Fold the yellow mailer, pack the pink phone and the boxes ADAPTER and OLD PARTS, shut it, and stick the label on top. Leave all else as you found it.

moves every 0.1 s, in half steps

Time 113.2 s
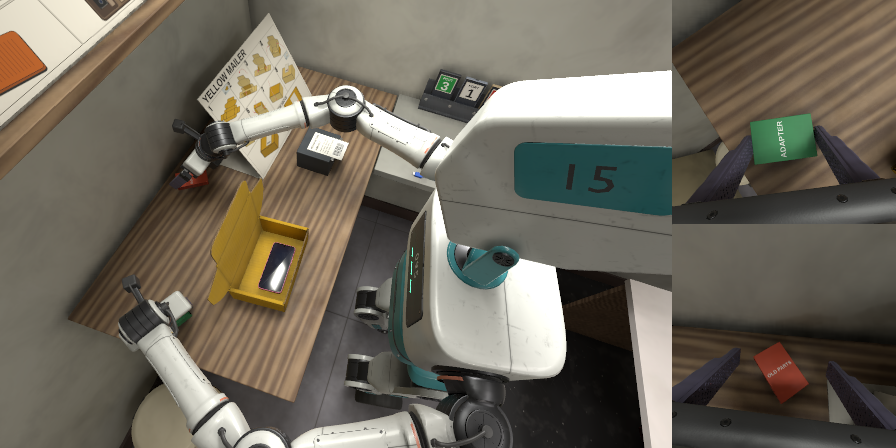C562 R407706396443579523537500593125e518640398 L416717290478595522572500570088e487646226

R501502498
hold
L500500500500500500495
hold
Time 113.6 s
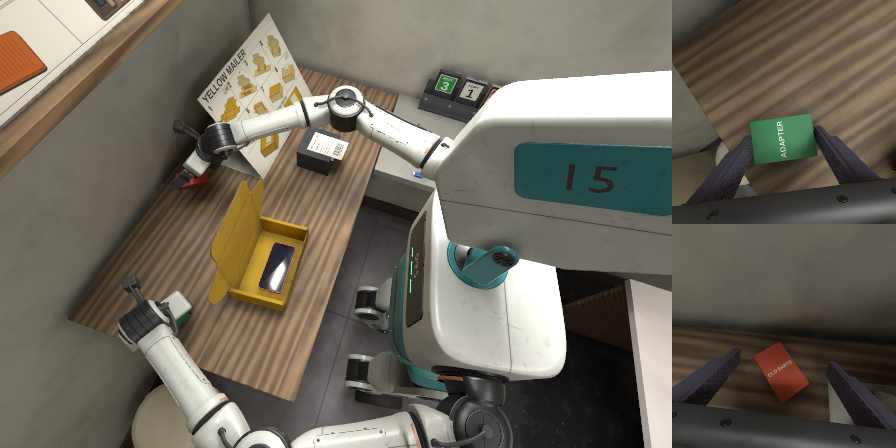C562 R408706396443579523537500593125e518640398 L416717290478595522572500570088e487646226

L500500500500500500495
L500500500500500500495
hold
L500500500500500500495
hold
L500500500500500500504
L501496498501500498500
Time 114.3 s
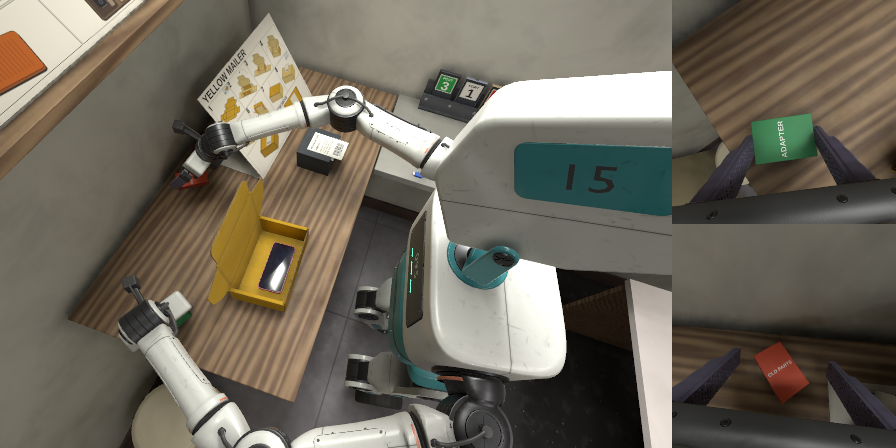C562 R408706396443579523537500593125e518640398 L416717290478595522572500570084e487646226

L506474496501502494500
L516450490501502489500
L545440464500498480500
L577442439500494476500
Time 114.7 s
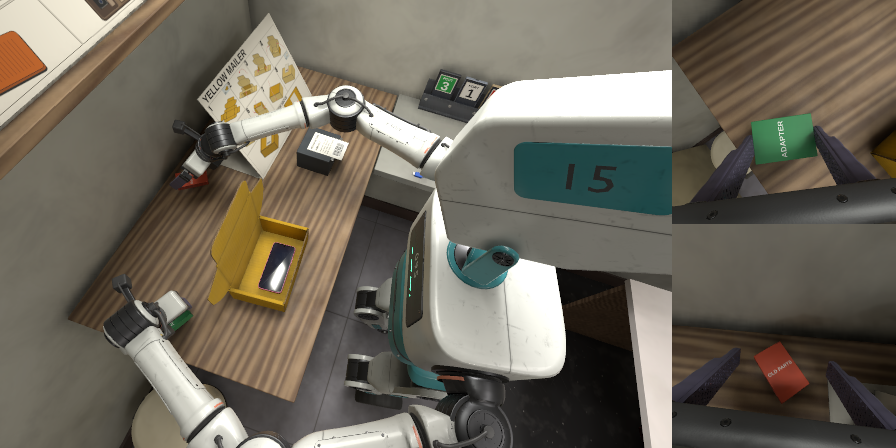C562 R408706396443579523537500593125e518640398 L419710288484596523572495569083e487642223

L597448433499488478500
L607456440498482481500e528468411
L615460461494478484500
L619464485494476489500
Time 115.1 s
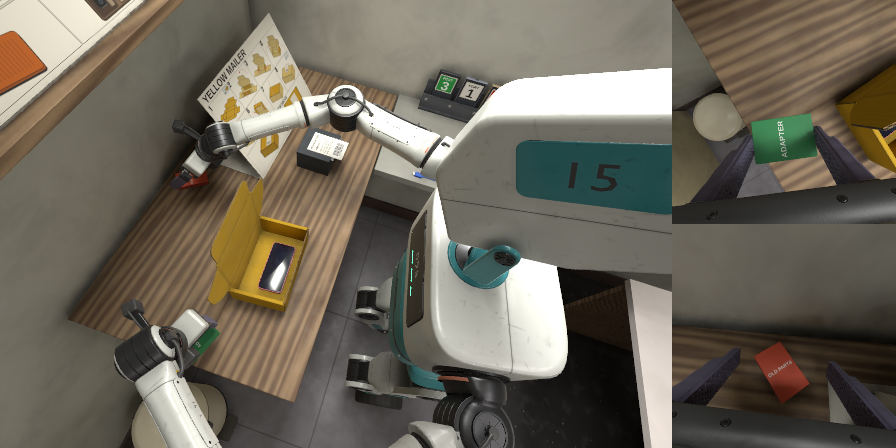C562 R408706396443579523537500593125e518640398 L443698274496598520561486578083e493635203

L613470522494474495500
L601474558493472501500
L582480589493474506500
L563486606496478509500e472464584
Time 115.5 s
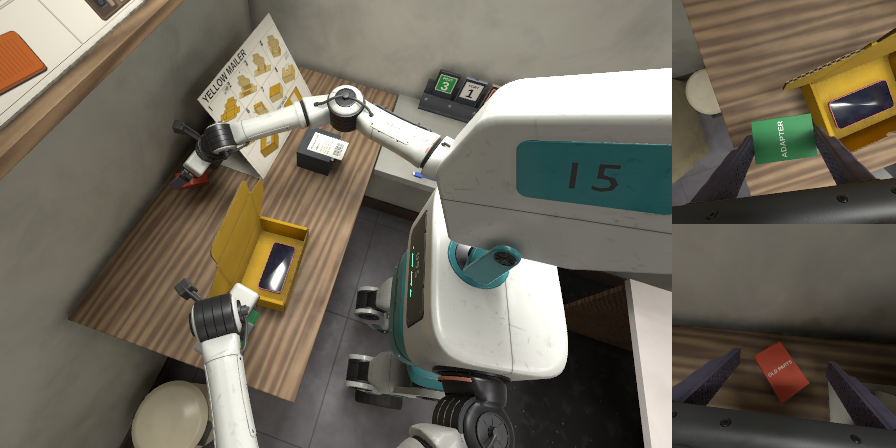C562 R408706396443579523537499593125e518640398 L465692285492599514544491589083e493630204

L548492615497480512500
L539496620498480514500
L532502621499482517500
L528506616501484518500
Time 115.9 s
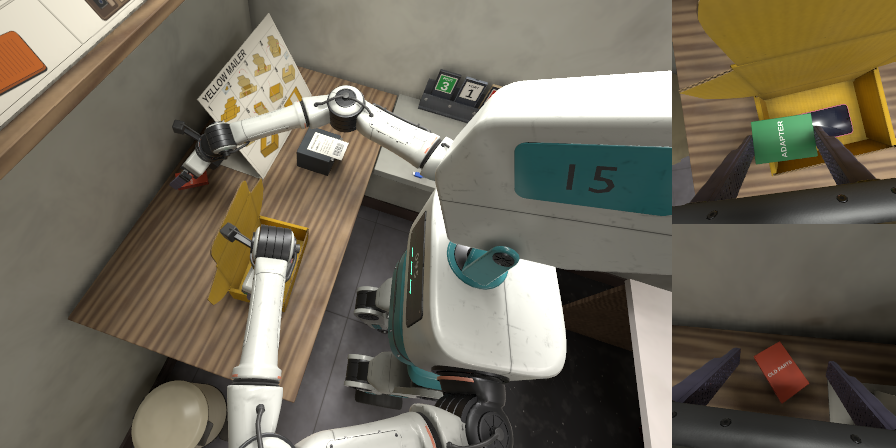C562 R408706396443579523537499593125e518640398 L474692311480598509531498595083e488623230

L522506592501488516500
L515506562503492512500
L508504530503496508500
hold
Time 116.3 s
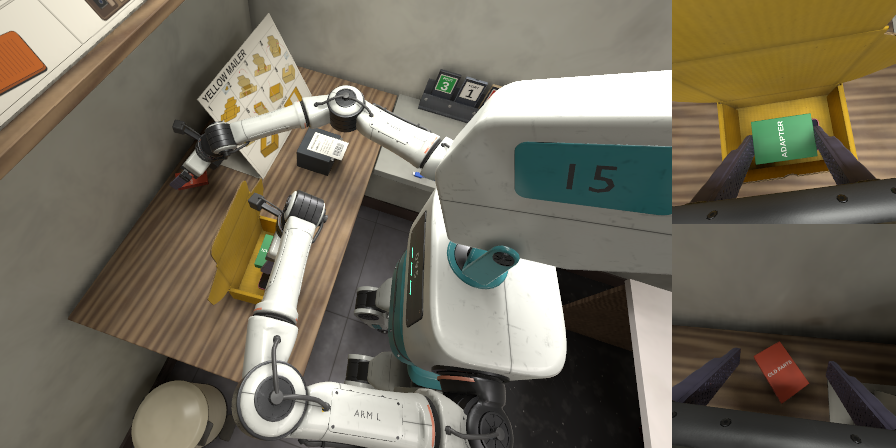C562 R408706396443579523537500593125e518640398 L477693326470595508524500597083e489622246

L500500500500500500500
hold
L500506500
L500534500
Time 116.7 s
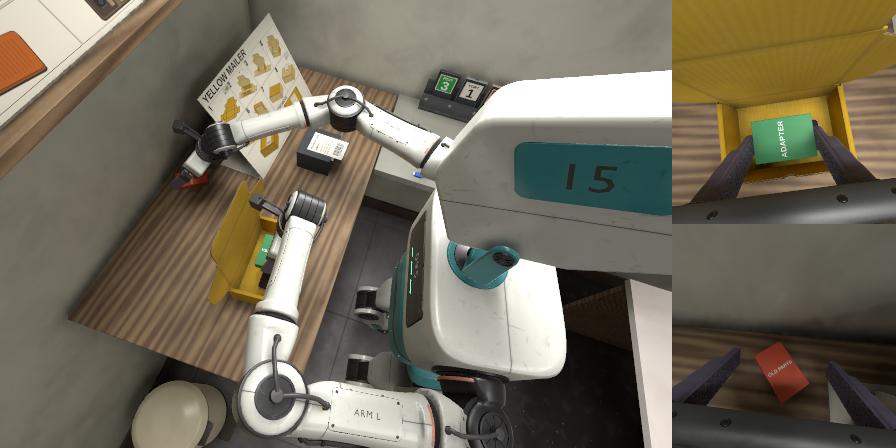C562 R408706396443579523537500593125e518640398 L477693326470595508524500597083e489622246

L499564502
L499578502
L498576499
L500556500
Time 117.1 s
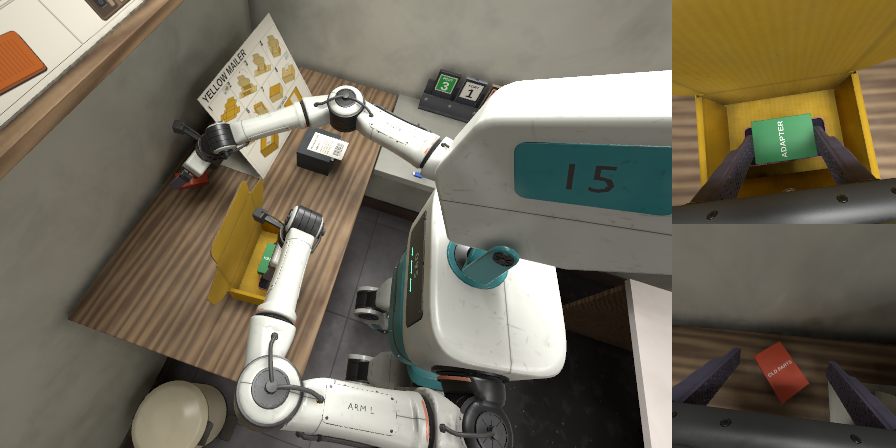C562 R408706396443579523537500593125e518640398 L477709326470595507524500597083e488630248

L500532500
L500514500
L500508500500500500512
L500504500
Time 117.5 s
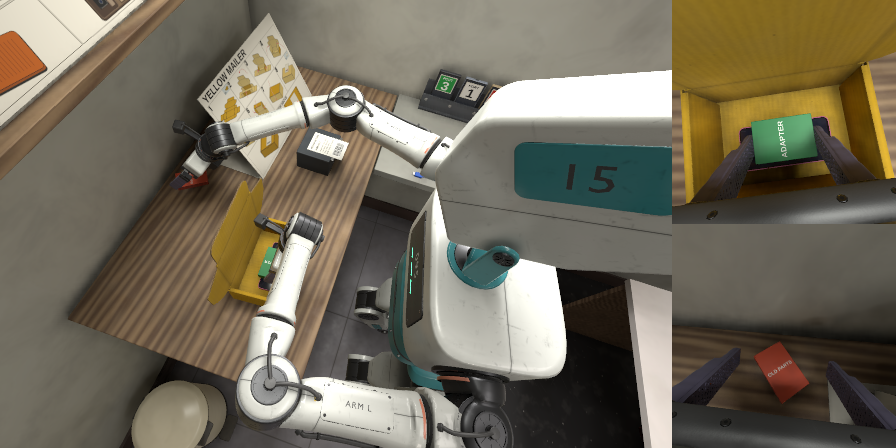C562 R408706396443579523537500593125e518640398 L477714326470595507524500597083e487633248

hold
hold
hold
hold
hold
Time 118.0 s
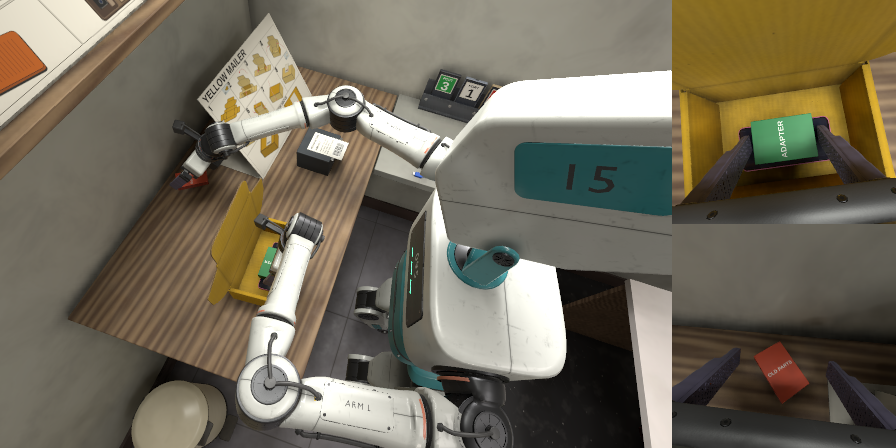C562 R408706396443579523537500593125e518640398 L477714326470595507524500597095e487633248

hold
L500470500e503478499
R500504500 L500436500e505458494
R499520502500506500500 L501406494496512500500
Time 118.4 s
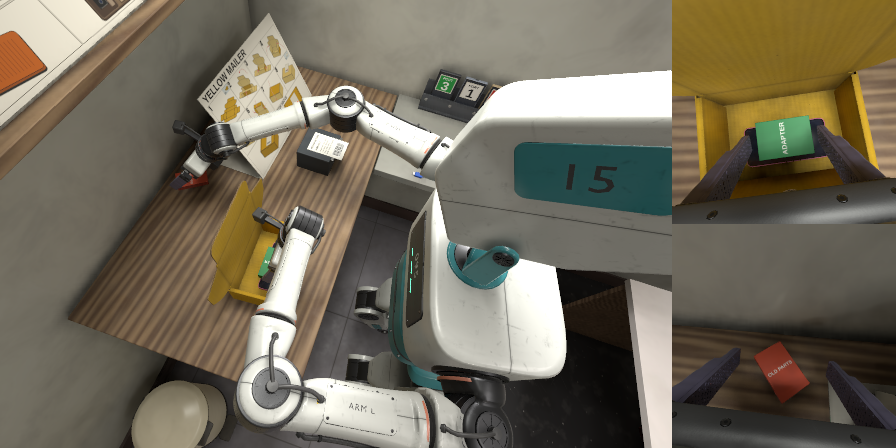C562 R408707396443579523537500593125e518640398 L477705326470595508525500597095e488628248

R499540502500512500500 L500388485491528500460
R498548499 L494386466487542499460
R500546500500502500481 L489392448486552498460
R500530500 L484402435486558496500
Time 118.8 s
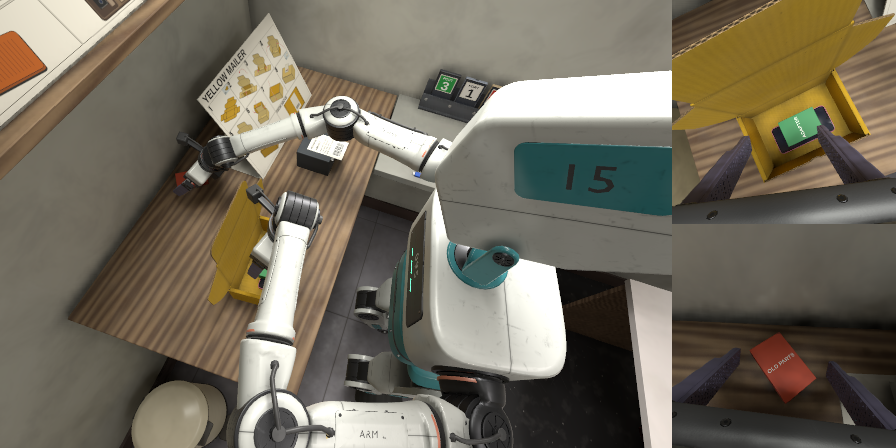C562 R408716396444579526542500591125e517645395 L475680317473596509556508582090e490617238

R500516500 L477414430487560494500
L466428431491566491471
R500502500 L454444437495572491500
L446466446500576491500
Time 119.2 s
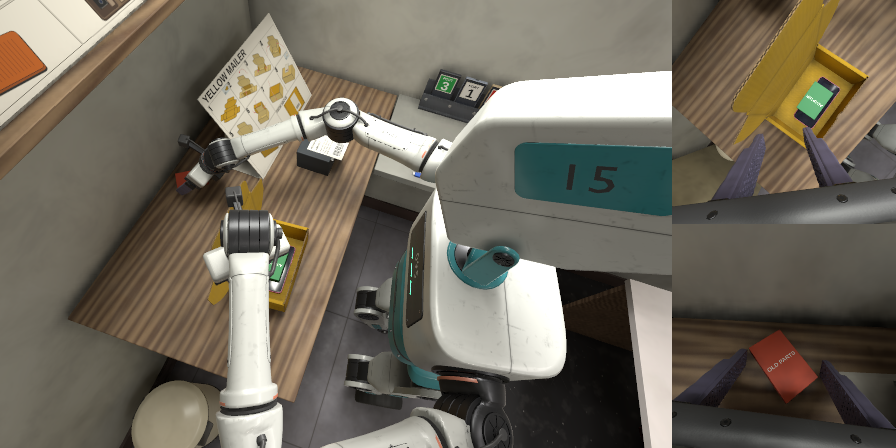C562 R407718396444579526542500591106e516646394 L467665303485598516590507543055e492616222

L440484459502578490500
L433500469507578490500
L434512476510574492500
L446516484511558494500
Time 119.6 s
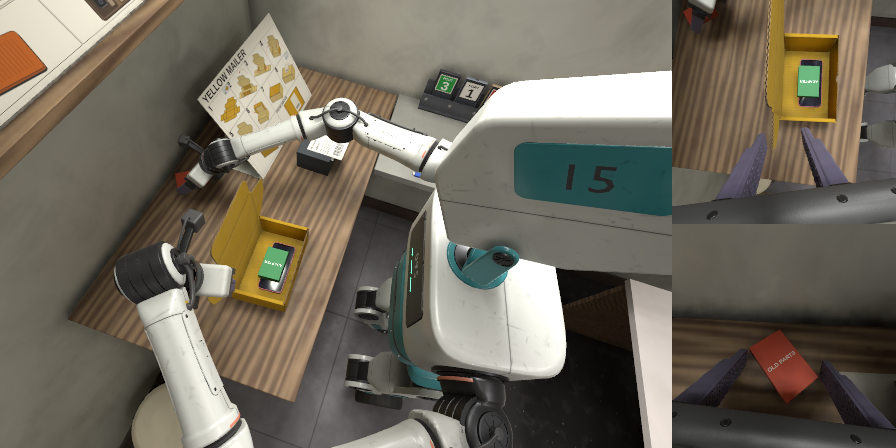C562 R407718396444579526542500591106e516646394 L453666296505597525599498489050e490624219

L463512489510540498500
L482506496506522501500
L495502497
hold
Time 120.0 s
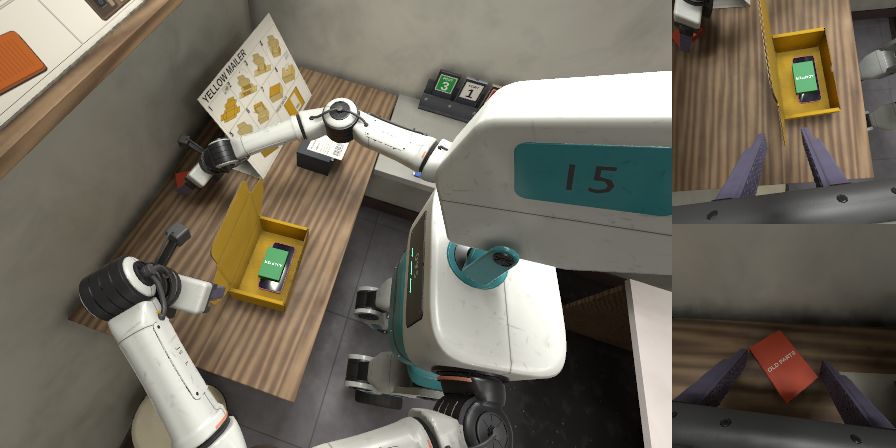C562 R407718396444579526542500591106e516646394 L450667295509595528597498475050e489627221

hold
R500500500500500500495
hold
R500500500500500500495
R500500500500500500495
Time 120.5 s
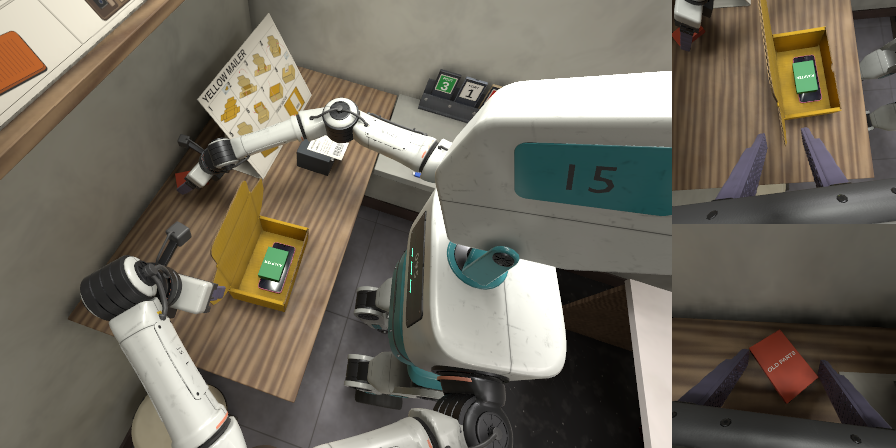C562 R407718396444579526542500591101e516646394 L450667295509596528597498476050e489626221

R500500500500500500495
hold
R500500500500500500495
R500500500500500500495
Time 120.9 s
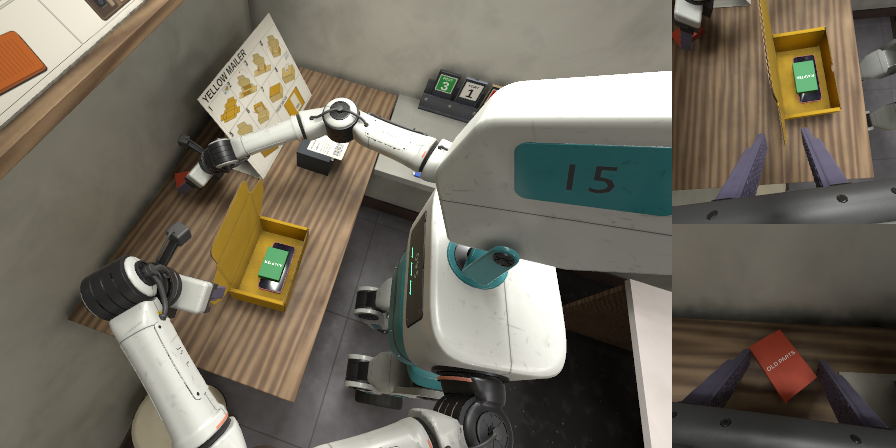C562 R407717396444579526542500591092e516646394 L450667295509596528597499476050e489626220

hold
R500502500500502500495
hold
R500502500500500500495
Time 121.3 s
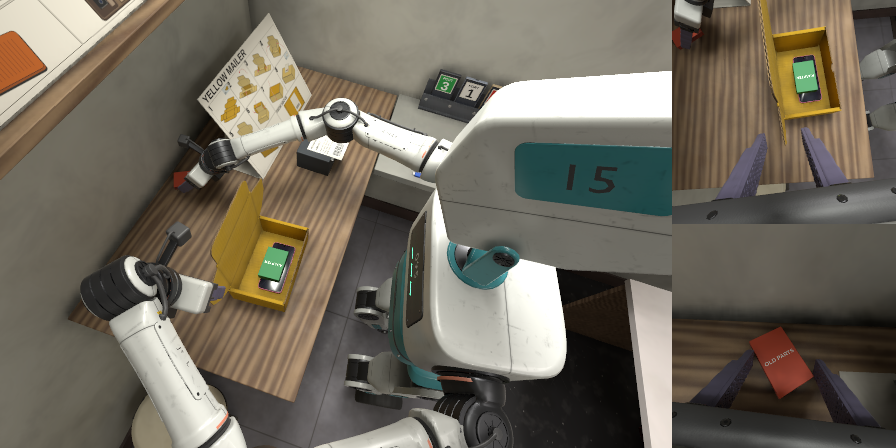C562 R407717396444579526542500591083e516646394 L450667295509596528597499476050e489626220

hold
R499502502500500500495
hold
R500500500500500500495
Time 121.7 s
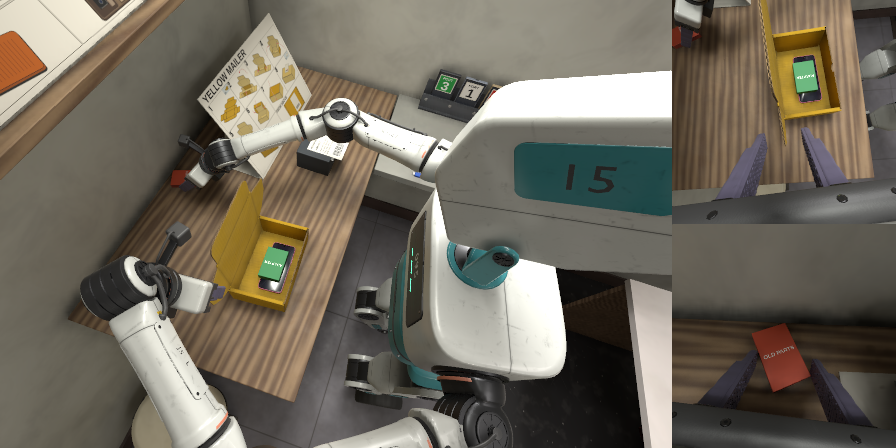C562 R407718396444579526542500591072e516646394 L450667295509596528597498476050e489626220

hold
R500498500500500500495
hold
R500500500500500500495
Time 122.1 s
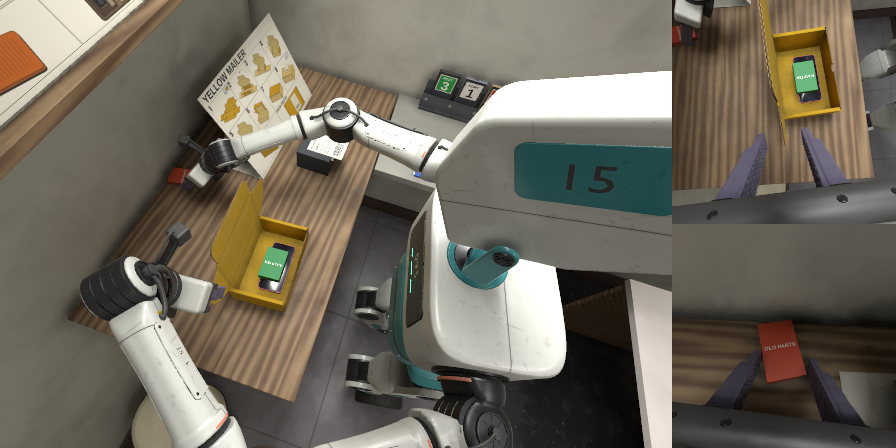C562 R407717396444579526542500591067e517646394 L450667295509596528597498476050e489626220

hold
R500500500500500500495
hold
R500500500500500500495
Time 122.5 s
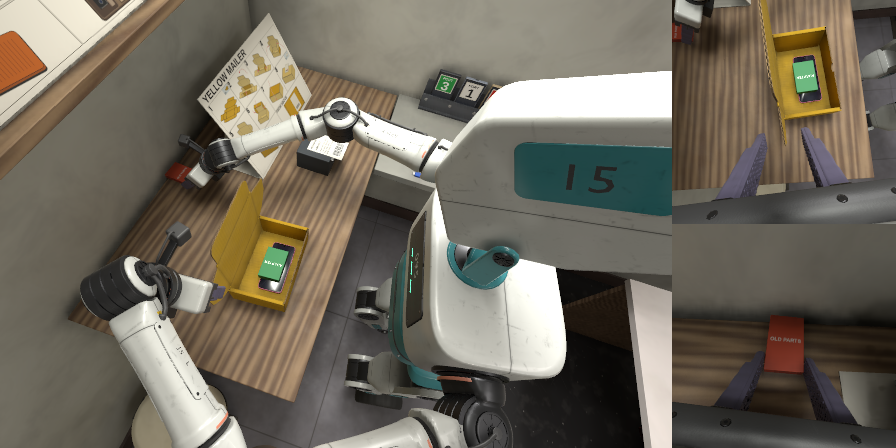C562 R408717396444579526542500591055e517646394 L450667295509596528597498476050e489626220

hold
R500500500500500500495
hold
R500500500500500500495
R500500500500500500504
R506494496
R514488493
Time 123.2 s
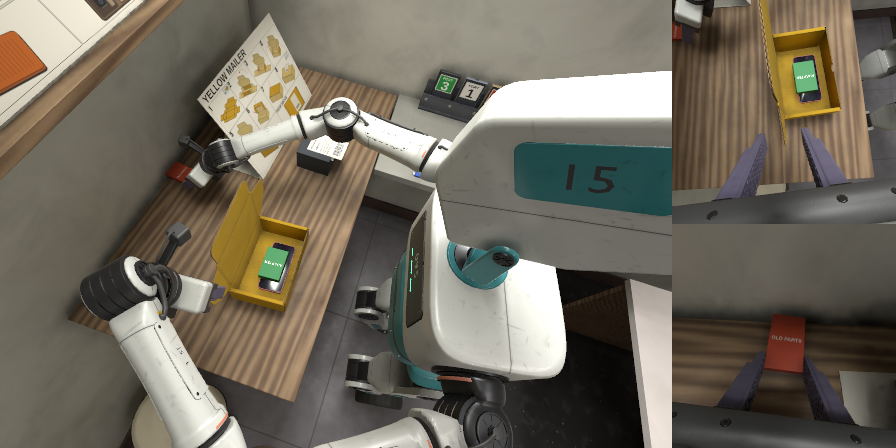C562 R408717396444579526542500591054e517646395 L450667295509596528597498476050e489626220

R519480491
R522480490
R514488493
hold
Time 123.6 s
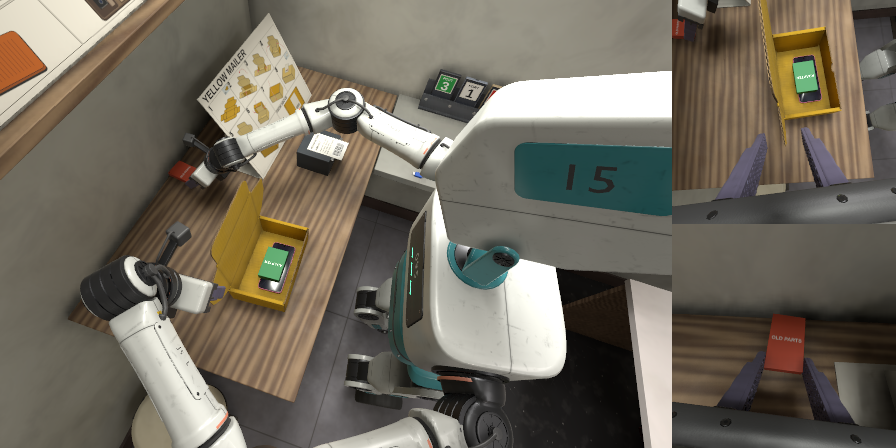C562 R412713394444579526542500591054e519643399 L450667295509596528597498476050e489626221

hold
hold
hold
R512476499504502491500
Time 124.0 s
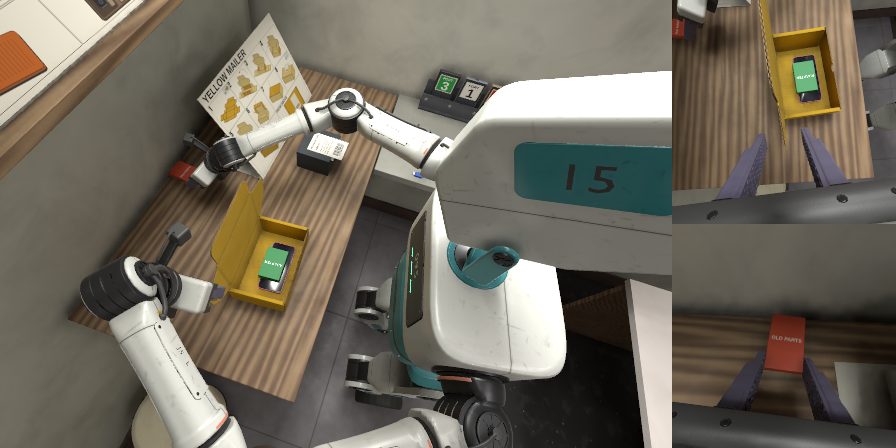C562 R412713394445579526542499591054e519643399 L450667295509596528597498476050e489626220

R522448499507502481500
R536416499510504474500 L500500500
R550400501512504470500e494430480
R563394496511502472500e504428491
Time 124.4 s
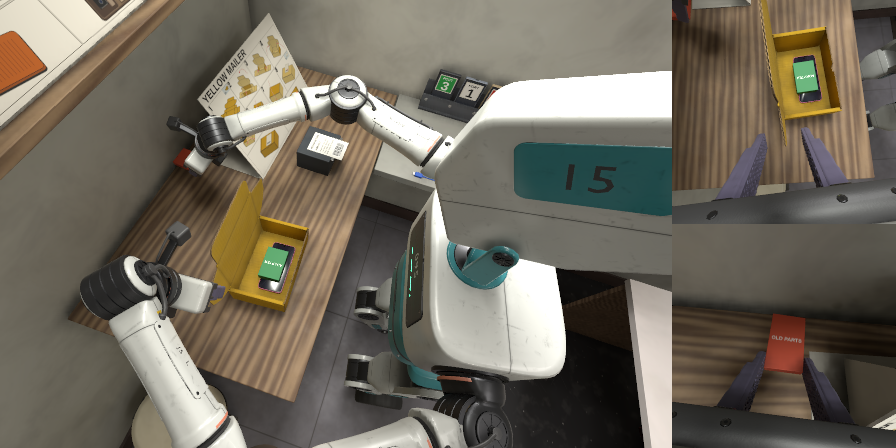C562 R421694394461586534543484589054e518632396 L450667295509596528597498476050e489627221

R571394493508502477500
R580402489507502481500
R587408483505502485500
R593416475503500488500
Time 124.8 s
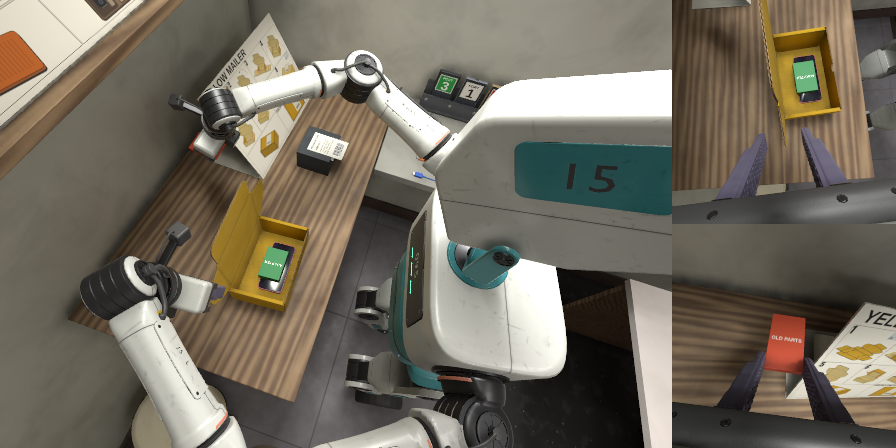C562 R436675392471588538541476588054e523619399 L450667295509596528597498476050e489626221

R597424466502500492500
R599436458500500496500
R601446452499498497500
R603456444498496499500e542468519
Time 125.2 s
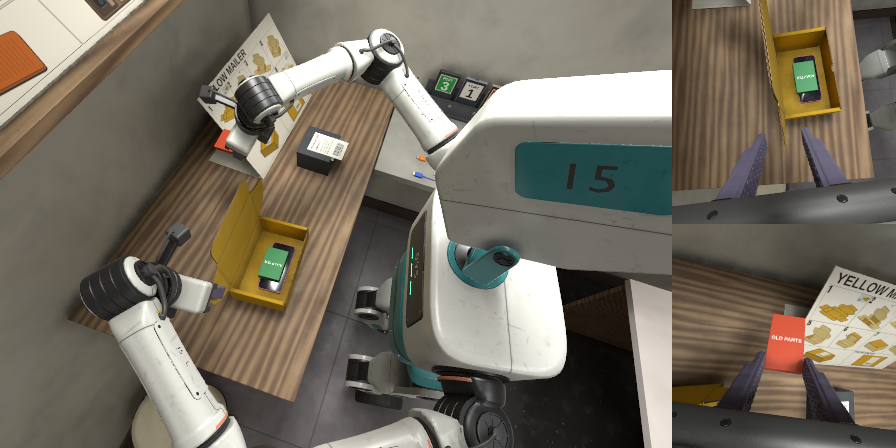C562 R461660381472588538538474589054e533611406 L450667295509595528597498476050e489626221

R603466435496496500500e538466513
R599480425494496504500e537460506
R593494418493494506500e529464500
R583514411493494510500e514476493
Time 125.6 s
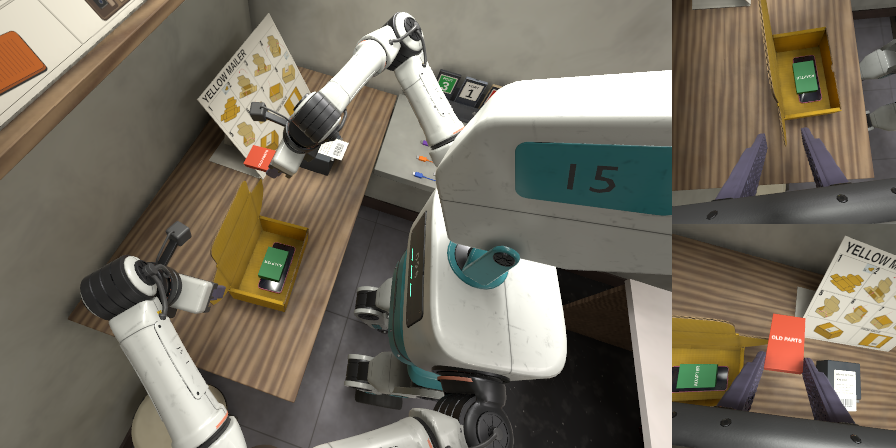C562 R481656365466588533535479591054e541603407 L450667295509596528597498476050e489626221

R569532404492492512500
R551554400490490513500
R529570399488490516500
R506584406488490516500
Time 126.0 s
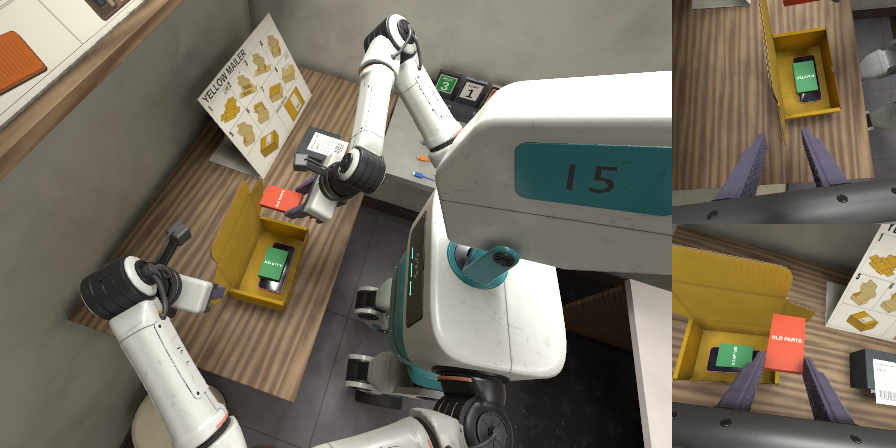C562 R490668344454585525531489594054e536601401 L450667295509596528597498476050e489626221

R485592414490490517500
R467596423490490517500
R459594432491490515500
R462576449492492512500
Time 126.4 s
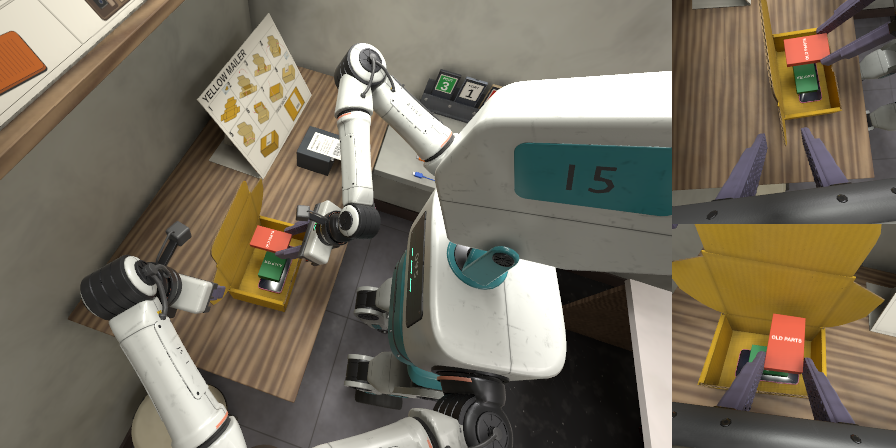C562 R484688328443580517525497597054e522609389 L450667295509596528597498476050e489626221

R471552467496494509500
R483526485
hold
R500500500
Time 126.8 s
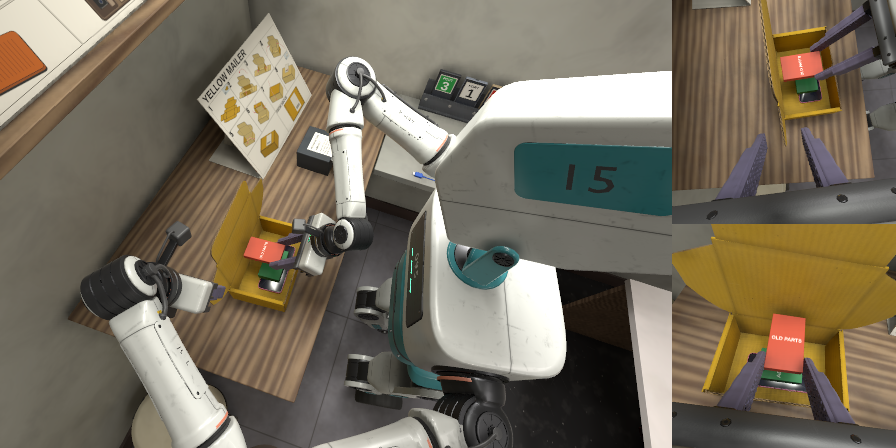C562 R480693325440579515524499597054e517613385 L450667295509596528597498476050e489626221

hold
R500504500
R500522500
R502544501
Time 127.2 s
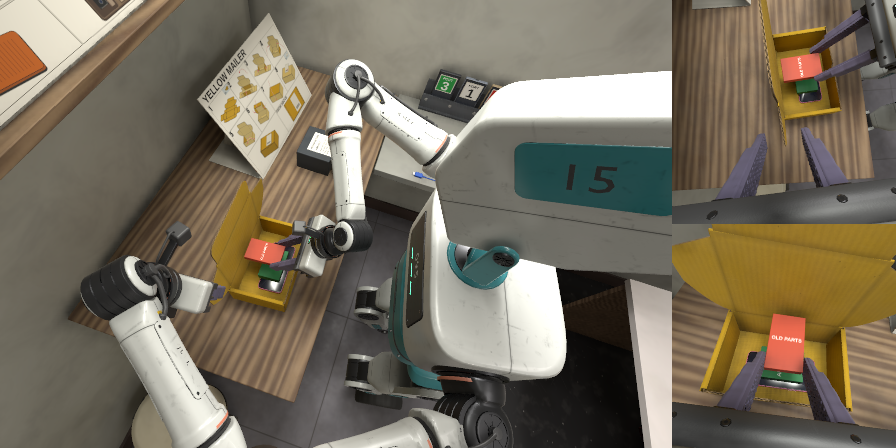C562 R481697325440579515524499597054e517615385 L450667295509596528597498476050e489626221

R502554501499500502500
R502554501
R503542499
R501526498
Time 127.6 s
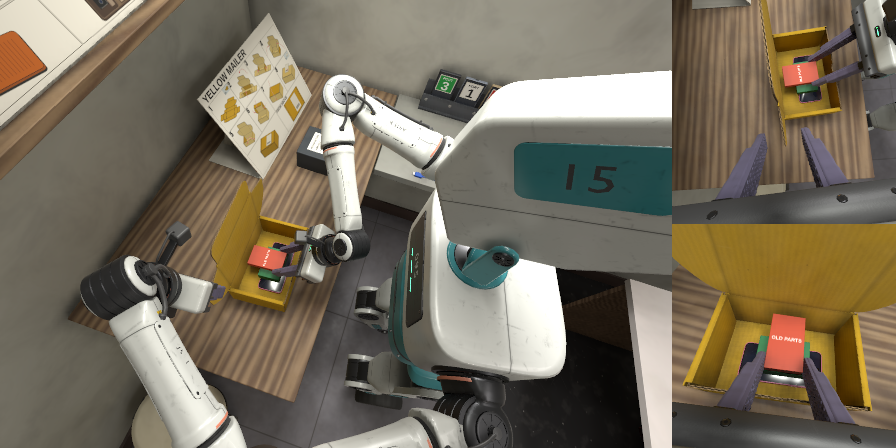C562 R481707325440578515524500597054e514622383 L450667295509596528597498476050e489626221

R500514500
R499508502500500500512
R499504502
hold
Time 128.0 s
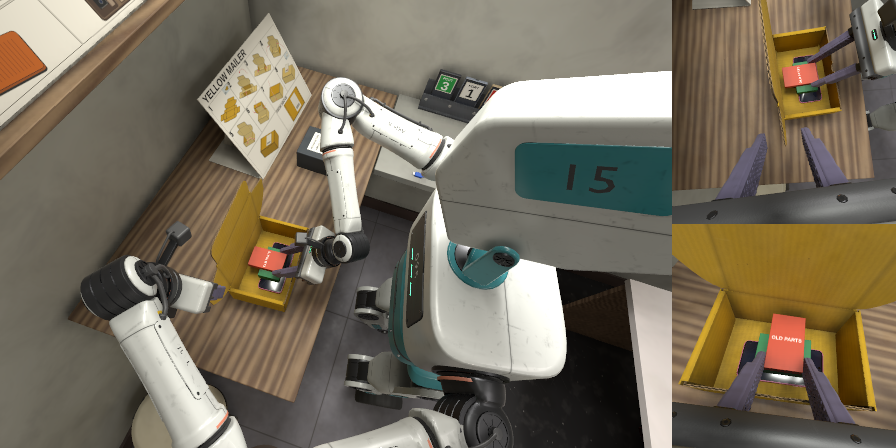C562 R481708325440578515524500597054e513623383 L450667295509596528597499476050e489626221

hold
hold
hold
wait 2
R500470500
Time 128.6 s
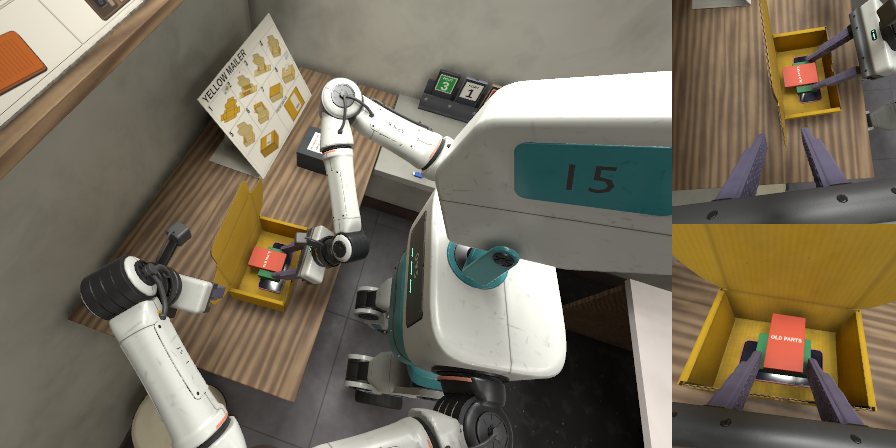C562 R481709325440578515524500597066e513623383 L450667295509596528597498476050e489626221

R500438500501496498485e520454514
R504416511510480489500
R507408523518460480500
R508412544520448476500
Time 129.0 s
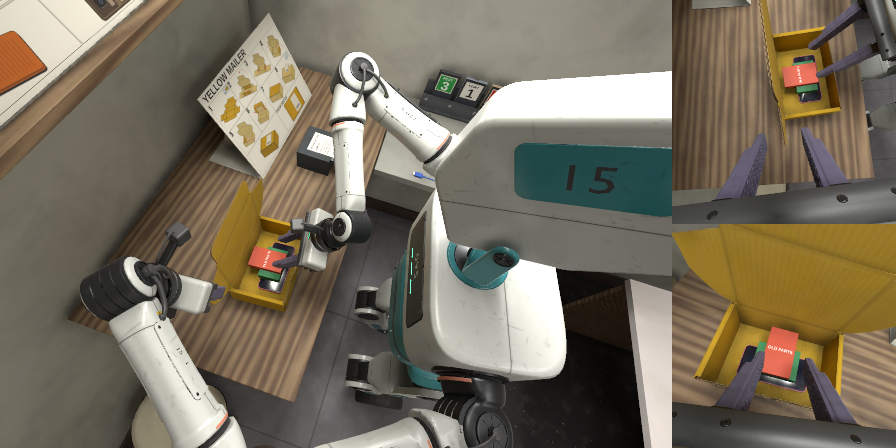C562 R482692328444582511508492599050e521611391 L450667295509595528597498476050e489626221

R509420561518444475500
R507426571516442474500
R501434578514440475500
R495446582508438477500
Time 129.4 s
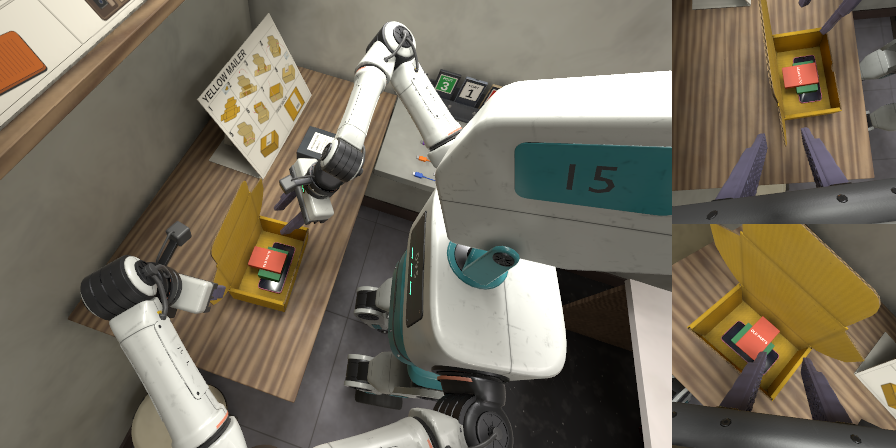C562 R483675343457590500463483591051e541610412 L450667295509595528597498476050e489627221

R488456583506438478500
R478470580503436479500
R469484576498434479500
R460500572495434482500
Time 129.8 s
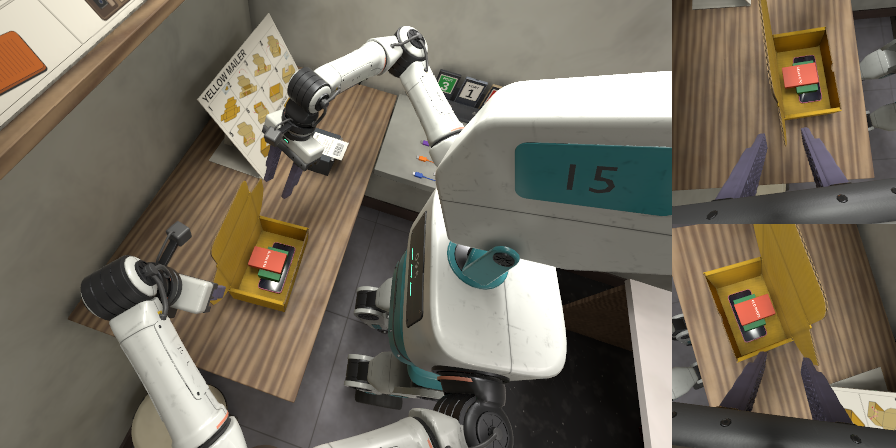C562 R478668360477596484423492564051e549618420 L450667295509596528597499476050e489627221

R456512566492438485500e471518491
R461518550492452490500
R471518535494468495500
R485512517496482498500
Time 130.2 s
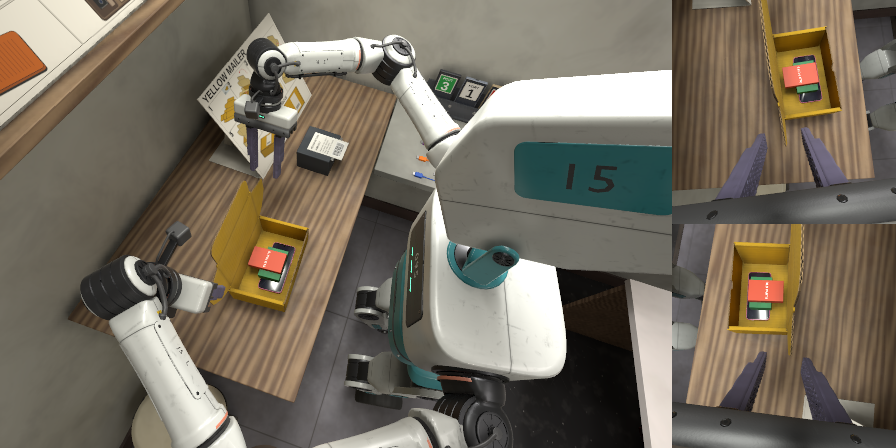C562 R471671371493596472406503534051e543622418 L450667295509596528597499476050e489626221

R496504505500494500500
hold
hold
R496524494502498501500 L503524508499498497500
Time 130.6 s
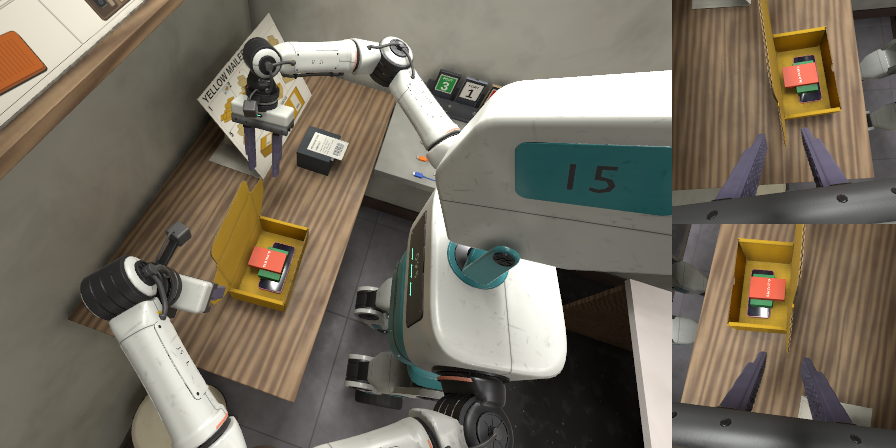C562 R470671372495596471404503529051e542622418 L450667295509596528597498476050e489626221

R494548489500494500500 L504548515
R493558486501492498500 L504558520499498497500
R493552486500494500500 L505552518499498497500
R496532489500496500500 L504532511
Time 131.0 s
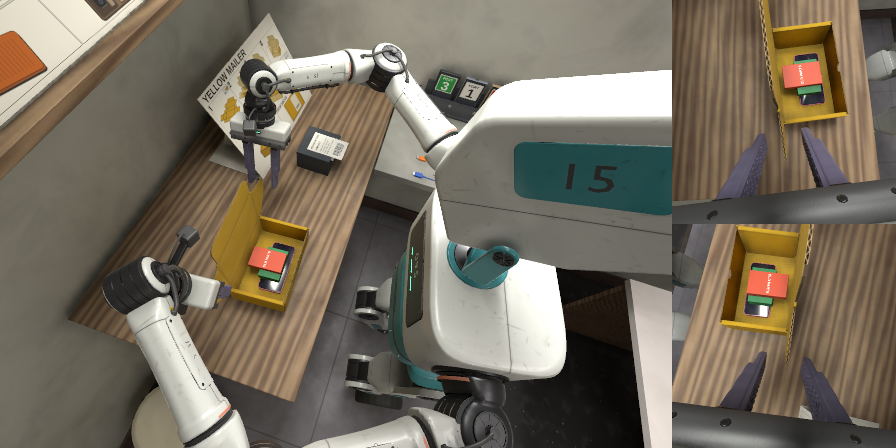C562 R469681370496596471403504525051e540626418 L451677298510596528597496477050e488632222

R499510497
hold
R500500500500500500460 L500500500500500500460
R500500500500500500460 L500500500500500500460
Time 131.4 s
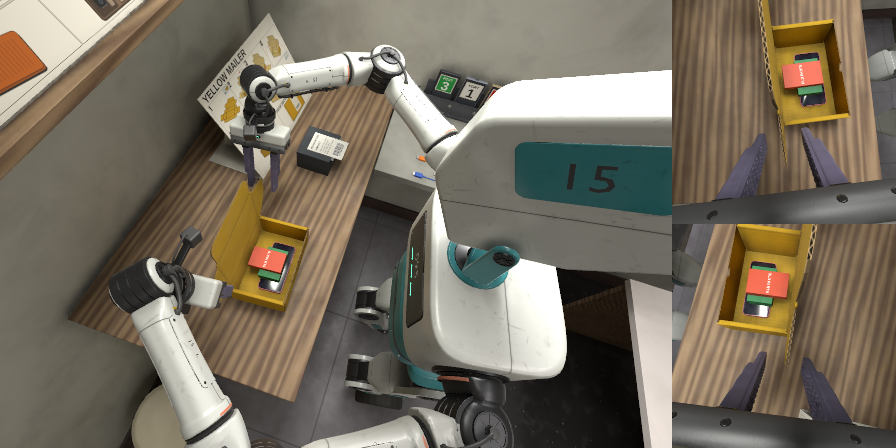C562 R468684369497596471403504524051e539627417 L451679299510596527597496477048e488632222

R500500500500500500460 L500500500500500500460
L500498500500500500464
hold
R500500500500500500468
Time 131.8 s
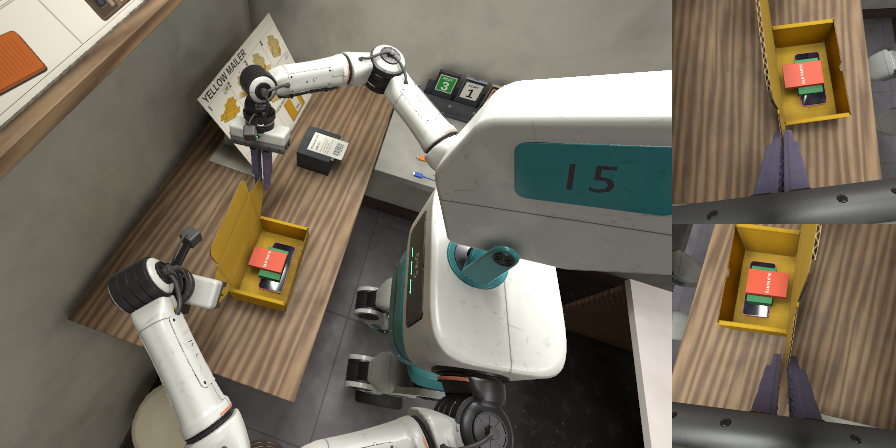C562 R468684369497596471403504524011e539627417 L451679299510596527597496478002e488632222

hold
hold
L500500500
hold
hold
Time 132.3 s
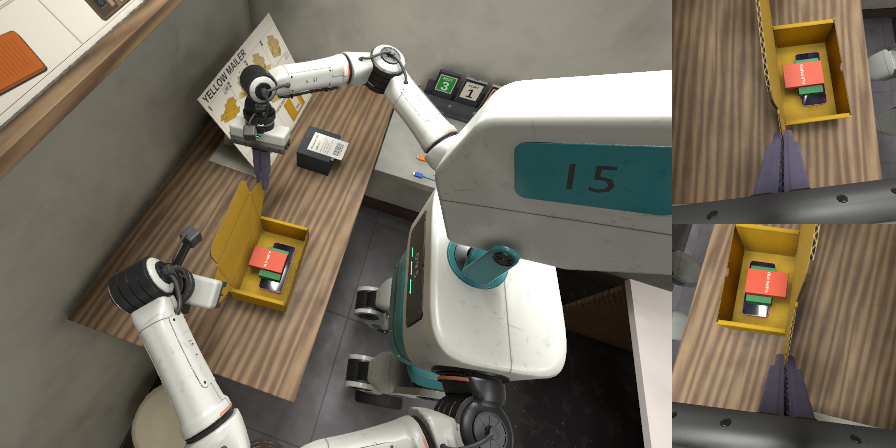C562 R468684369497596471403504524002e539627417 L451679299510596527597496477002e488632222

hold
R507500499500514500500 L504498500500486500500
R515498496500528500500 L509498500500470500500
R522498490500542500500 L513498500500458500500
